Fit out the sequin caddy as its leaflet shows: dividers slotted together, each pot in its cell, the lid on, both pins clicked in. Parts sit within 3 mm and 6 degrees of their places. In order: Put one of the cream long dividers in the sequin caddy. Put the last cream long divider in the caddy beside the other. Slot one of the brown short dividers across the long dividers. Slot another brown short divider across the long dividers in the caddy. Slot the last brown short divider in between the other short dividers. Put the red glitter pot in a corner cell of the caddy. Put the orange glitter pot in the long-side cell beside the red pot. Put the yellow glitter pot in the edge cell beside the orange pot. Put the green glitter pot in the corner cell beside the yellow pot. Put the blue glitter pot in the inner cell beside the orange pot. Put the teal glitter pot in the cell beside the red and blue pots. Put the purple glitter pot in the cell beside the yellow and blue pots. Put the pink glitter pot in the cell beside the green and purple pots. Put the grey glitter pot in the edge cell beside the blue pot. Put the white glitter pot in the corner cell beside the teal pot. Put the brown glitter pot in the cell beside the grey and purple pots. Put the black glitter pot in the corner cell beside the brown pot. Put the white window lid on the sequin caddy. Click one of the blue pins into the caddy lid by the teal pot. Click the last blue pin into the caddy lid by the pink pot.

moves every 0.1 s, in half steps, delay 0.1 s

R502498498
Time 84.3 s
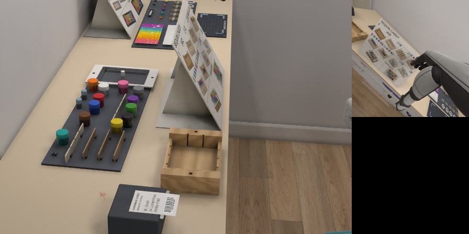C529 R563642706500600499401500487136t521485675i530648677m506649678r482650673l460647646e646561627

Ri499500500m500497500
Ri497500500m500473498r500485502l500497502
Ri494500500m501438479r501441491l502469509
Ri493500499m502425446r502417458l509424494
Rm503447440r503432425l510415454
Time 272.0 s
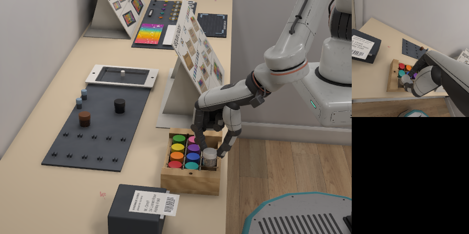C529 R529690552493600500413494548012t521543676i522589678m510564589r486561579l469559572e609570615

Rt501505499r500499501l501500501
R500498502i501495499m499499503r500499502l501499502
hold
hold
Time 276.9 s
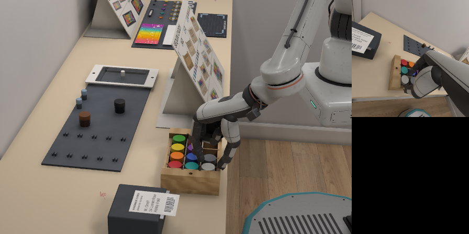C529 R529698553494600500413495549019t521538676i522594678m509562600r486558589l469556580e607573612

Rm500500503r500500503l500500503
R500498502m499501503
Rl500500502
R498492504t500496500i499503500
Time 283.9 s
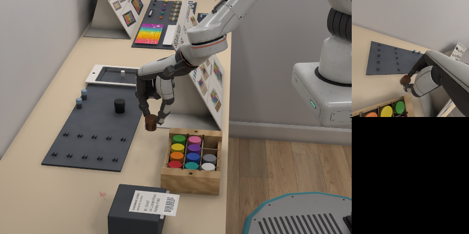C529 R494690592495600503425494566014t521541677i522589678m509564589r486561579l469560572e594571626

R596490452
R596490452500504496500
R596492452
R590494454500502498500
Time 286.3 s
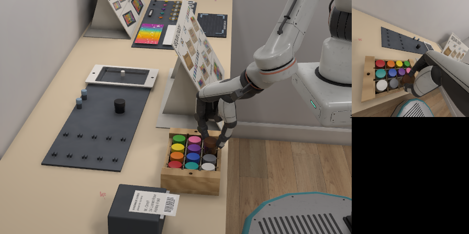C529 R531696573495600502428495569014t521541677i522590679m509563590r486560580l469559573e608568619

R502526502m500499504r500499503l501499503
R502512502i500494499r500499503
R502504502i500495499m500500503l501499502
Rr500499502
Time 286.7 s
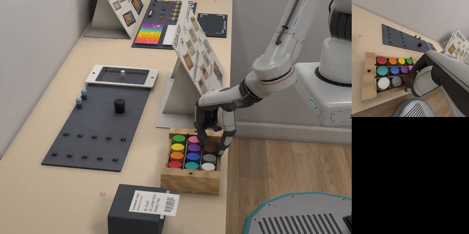C529 R531701573495600502428495569014t521541677i522590679m509562594r486559584l470558576e606570616

Rt500504499m500500502l500499502
Rm500500502
Rt500503499i500496499m500500501
Rt500501500i500499500l501500499
Rt500499500i500501500m500500499
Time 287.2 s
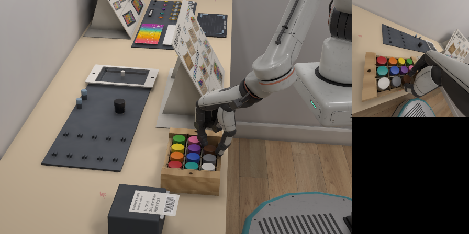C529 R531701573495600502428495569014t521541677i521590679m509562596r486558586l469557578e606570616

Ri500501500
Rt500497500i500501499
Ri500502499
Rt500495501i499504500
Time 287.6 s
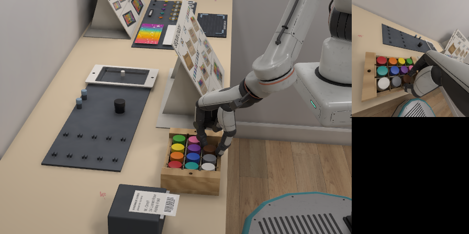C529 R531701573495600502428495569015t521540676i522592679m509562596r486558586l470557577e606570616

Rt500494500
Rt500493500
hold
Rt500496501
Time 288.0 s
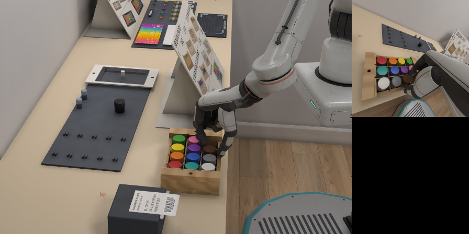C529 R531701573495600502428495569022t521536676i521596679m509562596r486558586l470557577e606570616

R502492502
R502482502
R500476502500500502500t500502500m500500502r500500502l500500502
R500474502t500505499i500500499m500500503r500500503
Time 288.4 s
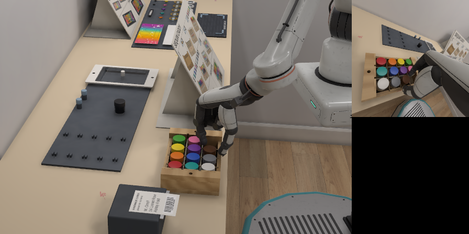C529 R531699573495600502428495569025t521533677i521596679m509562596r486558586l470557577e607570617

Rt500505499i500499499m499502505r500499506l500500504
R502492502t500504500m499502505r500498504
Ri500498500m500500503r499500503l500500502
Rm500500503r499500502l500500502
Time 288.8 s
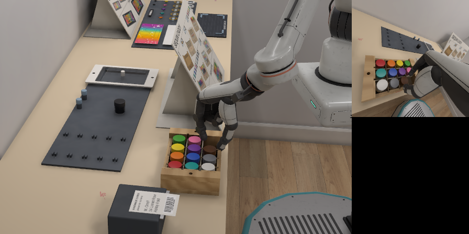C529 R531696573495600502428495569020t521538677i521596678m509563601r486557591l469557581e608568619

R500498502t500497500i500502500r500500502
R498490502m500500503l501499502
R492482504
R470476513504500496500m500499502
R445478520506500494500
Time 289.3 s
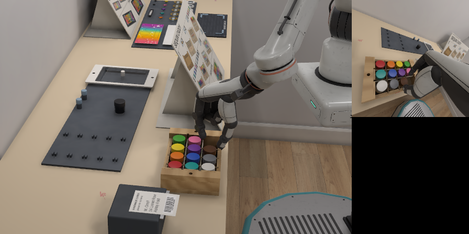C529 R530695573494600502428495569023t521536677i521597678m509563605r486557594l470556584e608568619

R417488527508498492500
R403500534510496492500
R395504536512496492500
R398504542512498492500
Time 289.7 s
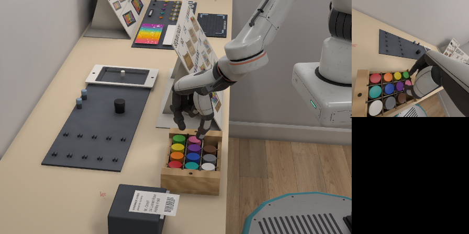C529 R514692579501600508427496568023t521536677i521598678m509562606r486557594l470556584e599572619

R408504556512498492500
R419504571512496494500
R431504583512496494500
R437504590512496494500
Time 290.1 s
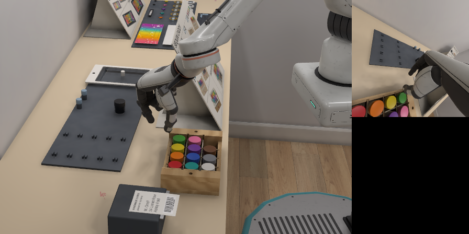C529 R494694591509598517425496566023t521536677i521598678m509562606r486557594l470556584e587580619

R440504592512496494500
R440504594512496494500
R440506596514496491500
R440506596514496491500
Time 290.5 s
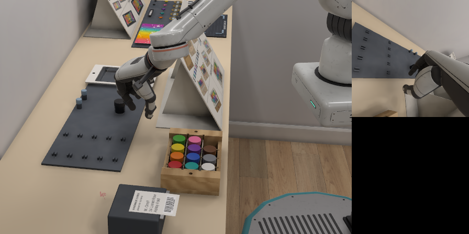C529 R481695611516595525423496563023t521536677i521598678m509562606r486557594l470556584e578584624

R445506590512496494500
R449506584512496496500
R464506559510498498500
R479504533506498500500
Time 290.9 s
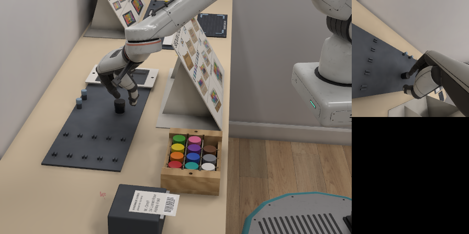C529 R469696631522591534421496561023t521536677i521598678m509562606r486557594l470556584e569591629

R491500516504498502500
R496500510
R498502506502500500500
hold
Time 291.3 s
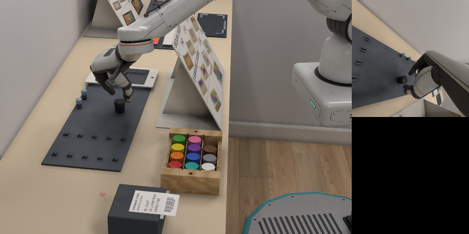C529 R465697636523590537420495560023t521536677i521598678m509562606r486557594l470556584e567593630

hold
R502496500
hold
hold
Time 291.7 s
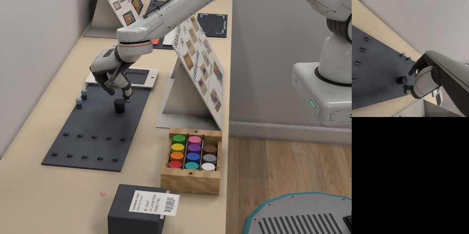C529 R465698636523590538420495560023t521536677i521598678m509562606r486557594l470556584e566594630

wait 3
R498502506
R494508508498500500500
R494520506
R496528504
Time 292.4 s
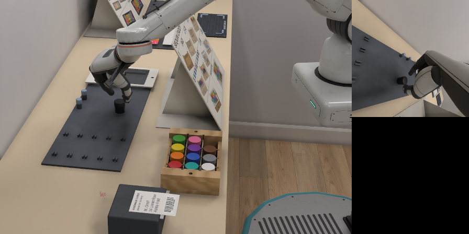C529 R464698637523590537420495560023t521536677i521598678m509562606r486557594l470556584e566594631

R500526502
R502516502
hold
hold
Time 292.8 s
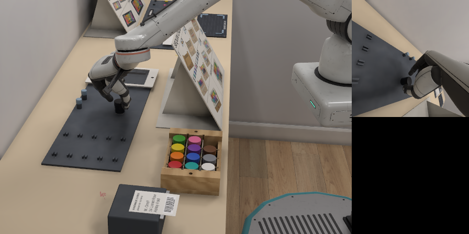C529 R464704637523590537421496561023t521536677i521598678m509562606r486557594l470556584e564597630

hold
R502500502t500505500i500494500
hold
Rt500505500i500494500
Rt500504500i500494500
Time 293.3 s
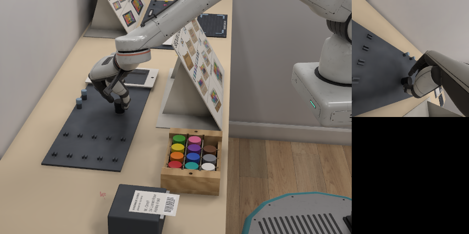C529 R464704637523590537420496560017t521539677i521593678m509562606r486557594l470556584e564597630

R502496502t500504500i500494500
Rt500501499i500497499
R502496502t501505498i501494498m500500498r500501498l500500499
R500494502t501510497i502491497m500499495r500500496l501500496
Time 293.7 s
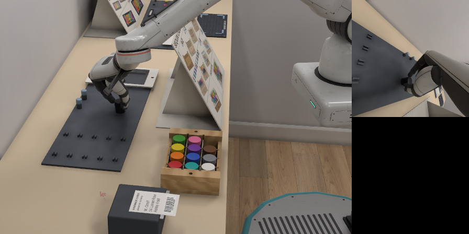C529 R464704637523590537420495560014t521541677i521590679m509562606r486557594l470556584e564597630

R500486502t501512497i502490497r500500496
R504476500t501512497i502489497m500500495r500500496l501501496
R514464491500496500500m500500495r500500496l501501496
R527460481500490500500t501512497i501489497r500500496
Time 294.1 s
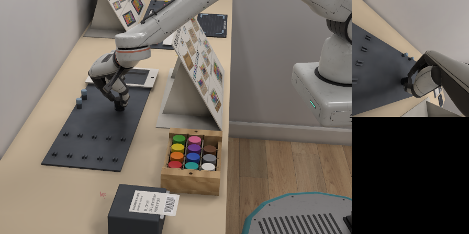C529 R464701637523590537420495560012t522542676i522588678m509561600r486557589l470556580e565596630

R549466462500482500500m500500496r499501496l500501497
R568476445500474500500m500500496r499501496l500501497
R580484435502470498500m500500496r500501496l500501497
R585486431502468498500m500500496r500501497l500501497
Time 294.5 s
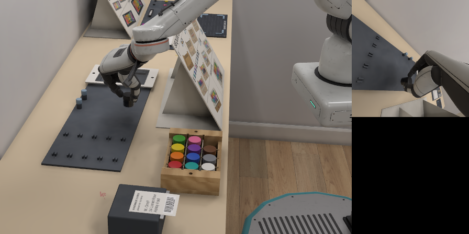C529 R473695629517590540413495549012t522542676i522588678m510562595r486557584l470558576e575584629

R587488431500468498500
R585488433500468498500m500501497r499502498l500501499
R587488431500468498500
R587488431500468498500m499502499r499502499
